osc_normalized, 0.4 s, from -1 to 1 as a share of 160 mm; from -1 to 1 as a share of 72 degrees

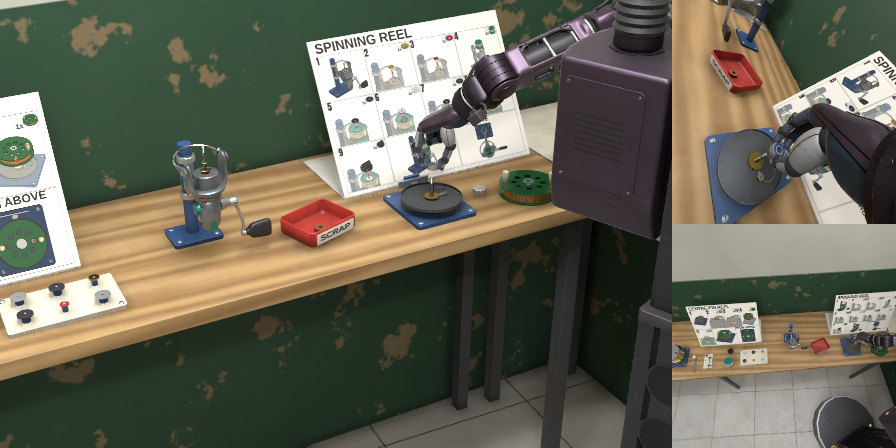R 497 -175 854, 5 2 -100, 95 32 5, 14, tips 13 25 104, 21 51 105, 4 52 105, -9 36 47, -18 35 43. Base. Camera -499 1139 1620, 60 -64 -48, -74 -68 -2

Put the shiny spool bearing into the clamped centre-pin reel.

[0.003, 0.001, -0.010, -0.010, 0.023, -0.001, 1.00, 0.000, 0.000, 0.000, 0.000, 0.000, 0.000, 0.000, 0.000, 0.000, 0.000, 0.000, 0.000, 0.000, 0.000, 0.000, 0.000, 0.000, 0.000]
